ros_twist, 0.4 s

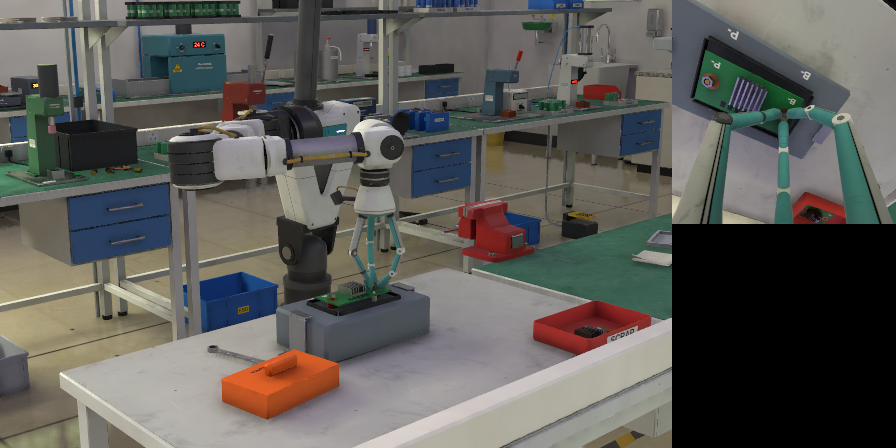R 403 -210 108, 0 0 -100, 15 99 0, 10, tips 0 -11 199, 10 6 199, -11 5 199. Base. Camera 1605 -1598 671, -67 71 -23, 73 68 -1

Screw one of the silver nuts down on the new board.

twist: {linear: {x: 0.000, y: 0.000, z: 0.000}, angular: {x: 0.00, y: 0.00, z: 1.23}}
gripper: {position: 0.015}
thumb: {thumb_x: 0.000, thumb_y: -0.015, thumb_z: 0.002}
index: {index_x: 0.013, index_y: 0.009, index_z: 0.004}
middle: {middle_x: -0.012, middle_y: 0.011, middle_z: 0.003}
cmd_vel: {linear: {x: 0.000, y: 0.000}, angular: {z: 0.000}}
